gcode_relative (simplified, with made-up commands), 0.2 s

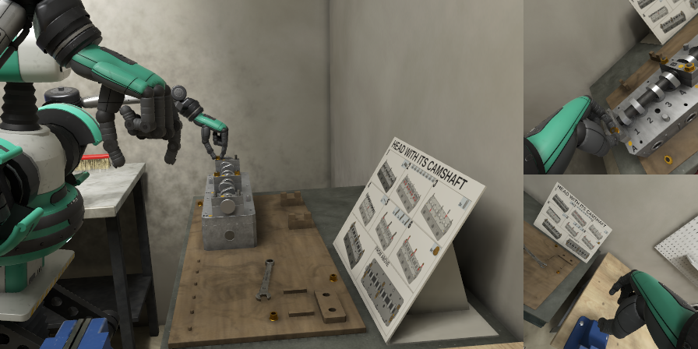R 347 -346 1216, 0 0 -100, 100 1 0, 30, tips 15 16 125, 15 78 126, 6 44 74, -10 40 66, -22 39 59. L 402 563 1011, 5 -1 -100, -99 13 -5, 1, tips 16 -35 123, 16 -57 125, 6 -44 63, -10 -41 57, -22 -41 51. Base. Camera 461 -945 1341, 5 97 -26, 100 -6 -5

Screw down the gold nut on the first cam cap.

T1 G91 G1 X0.0 Y0.0 Z0.0 A0.0 B0.0 C0.0 S30.4
T2 G91 G1 X1.0 Y-1.2 Z0.2 A0.4 B-0.2 C-23.1 S0.0
T2 M100 (ring) -0.5 -0.9 -0.3
T2 M100 (little) -0.3 -0.9 -0.7
